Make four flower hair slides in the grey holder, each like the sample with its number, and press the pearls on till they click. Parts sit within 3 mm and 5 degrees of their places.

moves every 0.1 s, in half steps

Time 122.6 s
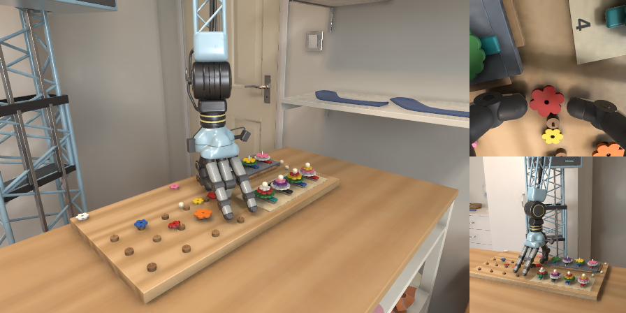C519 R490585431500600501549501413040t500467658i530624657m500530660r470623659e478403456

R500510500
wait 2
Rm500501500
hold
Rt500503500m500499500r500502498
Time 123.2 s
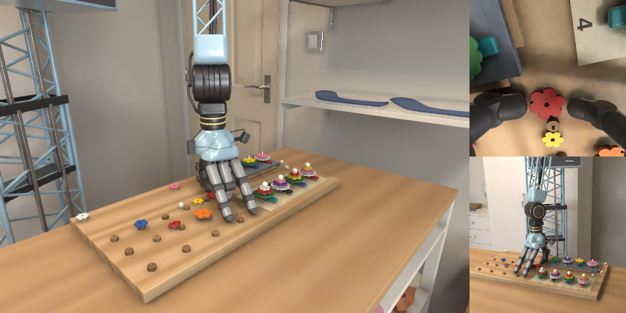C519 R490586431500600501549501413040t500467658i530624657m500530660r470623659e478405456

Rt500506500m500495500
hold
Rt500504500m500495500
Rt500498500m500500501
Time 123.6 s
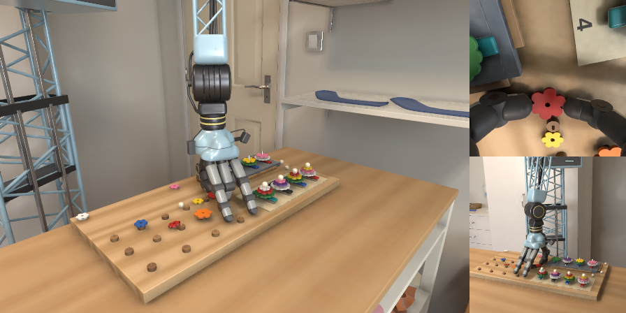C519 R490586431500600501549501413031t500472658i530624657m500526660r470622660e478405456

Rt500499499i500498502m500497499r500502498
Rt500501499i500494505m500496498r500497502
R500494500i500493506r500494505
R500484500t500503500i500492506m500496499r500494505
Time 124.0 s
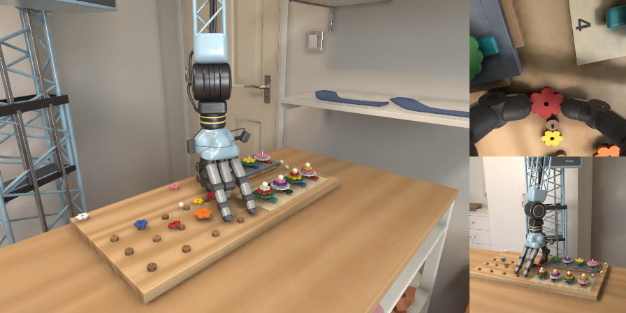C519 R491585431500600501549501413029t500471657i530619662m500524659r470616665e478404456

R500472504i500492506m500496499r500495504
R500464510500502500500t500503499i500492506r500497502
R501456524500508500500i500492505m500496499
R502454540500512502500t500503499i500492505r500498501
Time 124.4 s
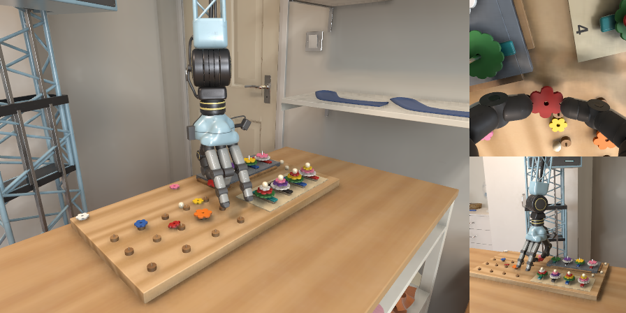C519 R491577435501600501546501411028t500472657i530609669m500523659r470612668e477397458

R504460560500518502500i500492505r500497502
R505468574500524500500t500503499i500493504m500495498r500496503
R505480572500524500500r500496503
R504492562500520500500r500499501
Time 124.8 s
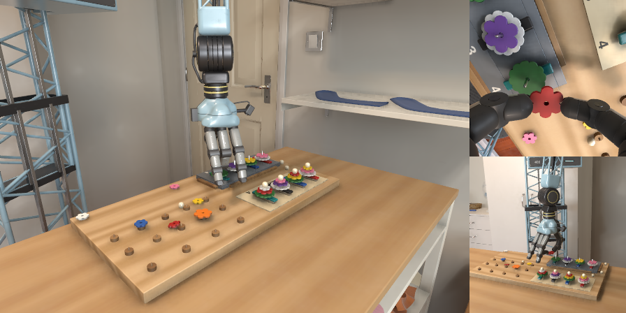C519 R492571450500600501531501405028t500472658i530601673m500524660r470608670e479389470

R502504546500514500500i500498501r500502498
R501510528500508500500
R500508512
R500502502502500500500
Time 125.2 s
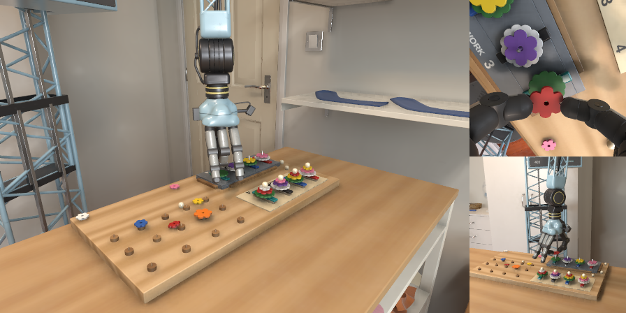C519 R492572455500600501526501403028t500472658i530600674m500524660r470605672e480389474

hold
hold
R502506500498498500500
R502514500494496500500
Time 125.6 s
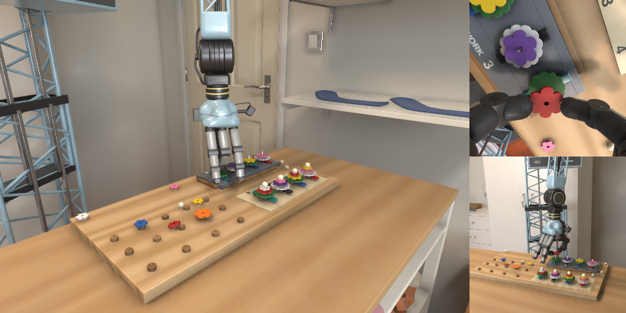C519 R492573455500600500527500404028t500472658i530600674m500524660r470605672e480390474

R500522502
R500524500498498500500
R500520498
R500514500
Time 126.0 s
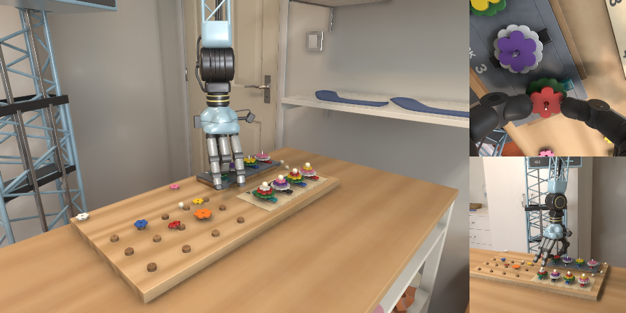C519 R492578455500600498528498404028t500472658i530600674m500524660r470605672e480394472

hold
R500502500
hold
hold
Rt500502499m500496498r500505497
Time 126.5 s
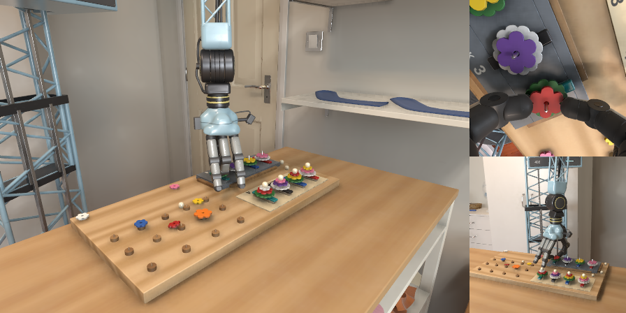C519 R492578455500600498528498404028t500472658i530600674m500524660r470605672e480395471

Rt500501500m500499500r500502499
Rt500499500m500501500r500499500
Rr500498501
Rt500498500m500501500
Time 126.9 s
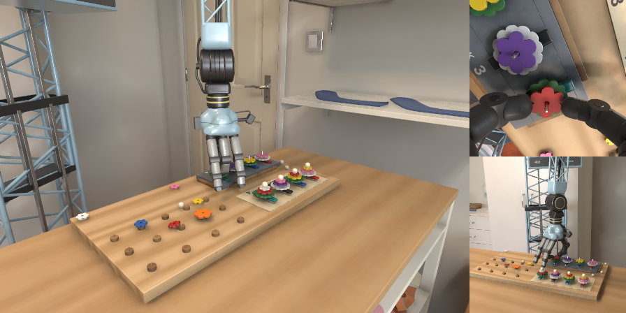C519 R492578455500600498528498404029t500472658i530600674m500524660r470604673e480395471

Rt500498500i500503498m500503500r500503498
Rt500495500i500514492m500506500r500511492
Ri500516490m500506500r500514490
Ri500515490r500514490
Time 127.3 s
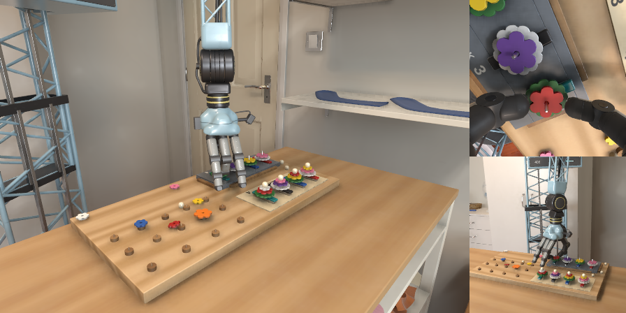C519 R492578455500600498528498404037t500468657i530611667m500529660r470613666e480395471

Ri500512491r500510492
Ri500509493r500506494
Rr500504496
R500498500
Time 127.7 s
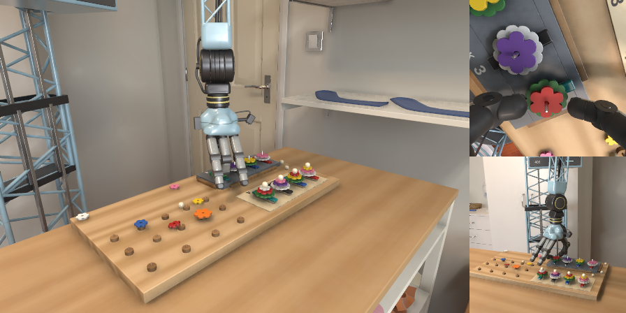C519 R492578455500600498528498404041t500466657i530623658m500531660r470623658e480395471

R500488500i500501499
R498478498i500501499
R494468488500494500500
R489464476500486500500e488466488
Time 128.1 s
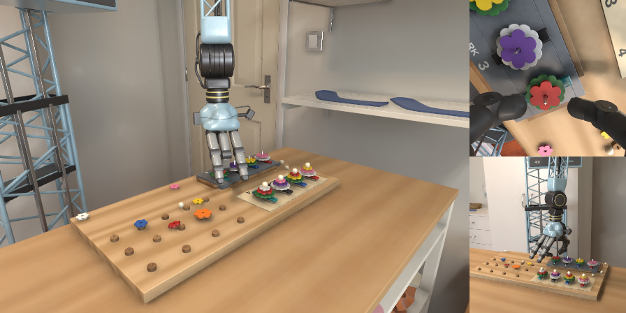C519 R492574454501600498530498405041t500466658i530624657m500531660r470624657e479391471

R484472455502476500500
R478484437502466500500
R475496431502462502500
R475504431502464502500
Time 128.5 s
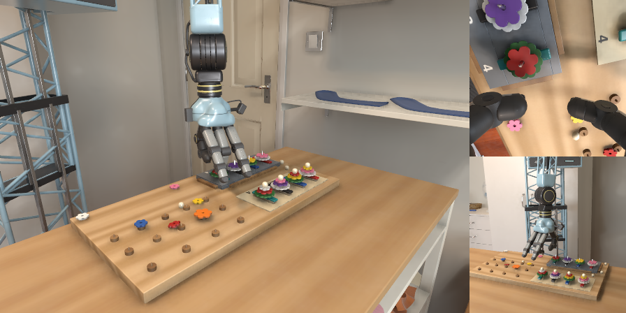C519 R488570442501600499551499414041t500466658i530624657m500531660r470624657e475387459

R475510433502464500500
R477516433502464500500
R476524435502466502500
R482532447500470502500
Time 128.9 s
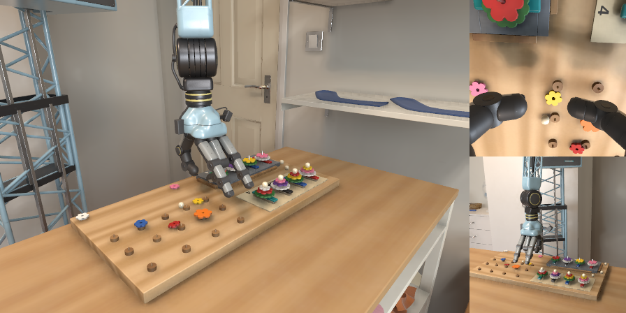C519 R482573428500600501572501431041t500466658i530624657m500531660r470624657e471391445

R489530468500482500500
R493524482500492500500
R496514492
hold
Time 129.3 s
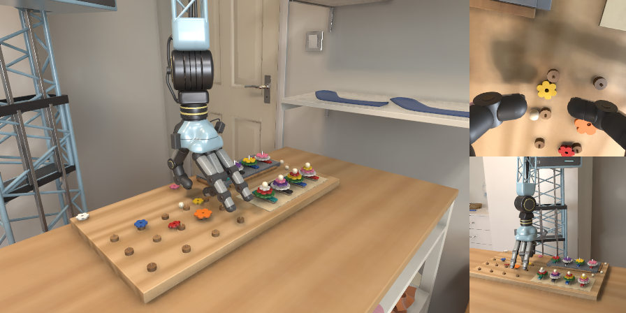C519 R481579423500600501578501438041t500466658i530624657m500531660r470624657e470396439

hold
hold
R500506498t500503500m500498500
R500514500t500502500m500499500
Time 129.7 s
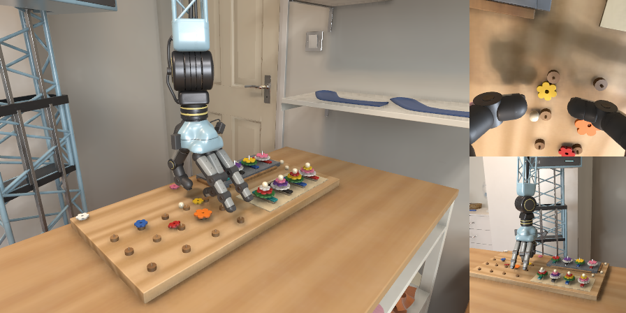C519 R481579423500600501578501438040t500467658i530624657m500531660r470624657e470396439

R500518500500498500500t500503500i500498502m500497499r500498502
R500518500t500501500i500500499m500499500r500501500
R500518500t500500501i500500499
R500518500t500501499i500499501m500497499r500498501
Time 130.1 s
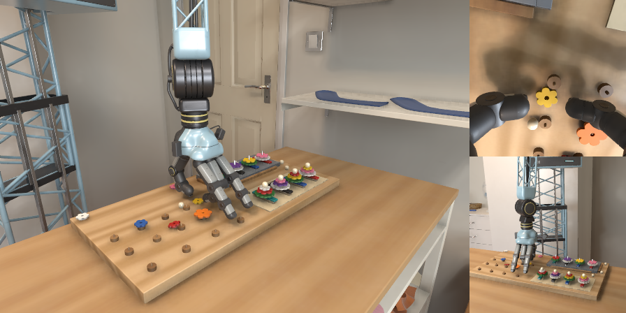C519 R481583423500600501579501438037t500469658i530623658m500529660r470625657e470400438

R500516500t500501500i500502499m500499500r500500499
R500512500i500501500r500501499
Rt500502500i500497503m500497500r500499502
Rt500500501i500499500m500501500r500501500
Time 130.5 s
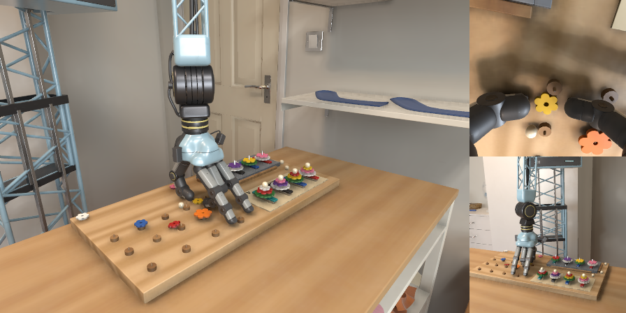C519 R481586423500600501579501438034t500470658i530624657m500527659r470625657e470403438

Rt500502500i500499501m500498500r500498502
Rt500501500i500502498m500500501r500501499
Ri500503497m500498500r500500499
Rt500501500m500499501r500501499
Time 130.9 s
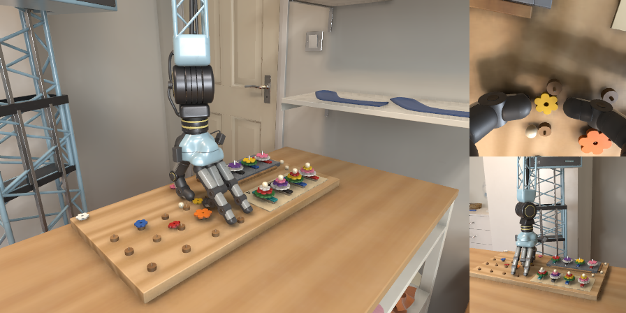C519 R481586423500600501579501438032t500471658i530622659m500526660r470624658e470403437

Rt500504500m500496500r500501499
Rt500505500m500495500
Rm500495500
Rt500504500m500495500
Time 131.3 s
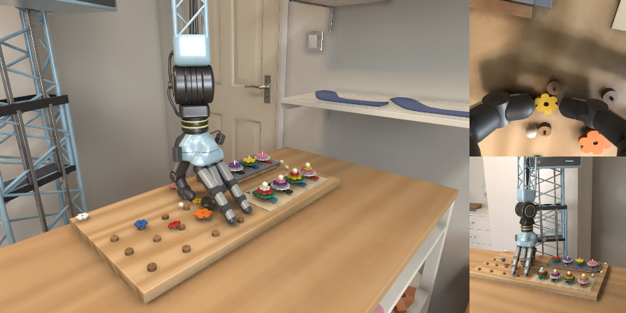C519 R481586423500600501579501438023t500475658i530621660m500521660r470625657e470403437

Rt500503500m500495500
Rt500500499m500499500
Ri500503497m500498499r500499501
Rt500501498i500499501m500496497r500493506
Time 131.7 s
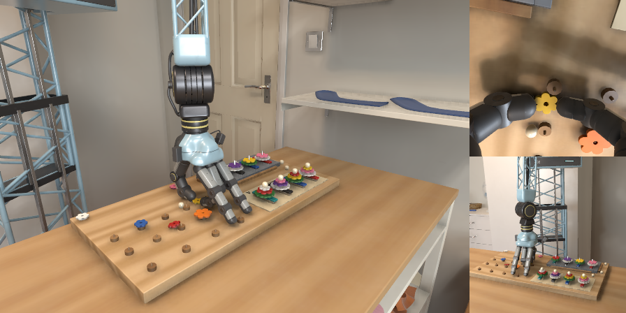C519 R481586423500600501579501438020t500475658i530621661m500519660r470624657e470403437

Ri500496504
R500492500t500503499i500494505m500496498r500492506
R500484502i500493505m500497500r500492506
R502472504i500494505r500492506
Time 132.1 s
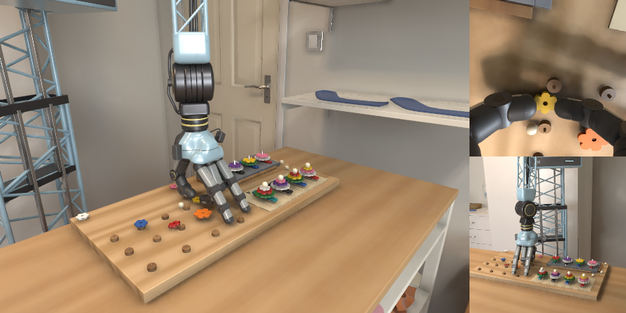C519 R481584423500600501579501438017t500476657i530615665m500517659r470615664e470401437

R506460508t500503499i500496503m500496499r500492505
R513454519500496500500i500495503r500492505
R523452535500494500500i500497502m500495498r500492505e514458553
R536454551500492500500i500498501r500492504e523460577
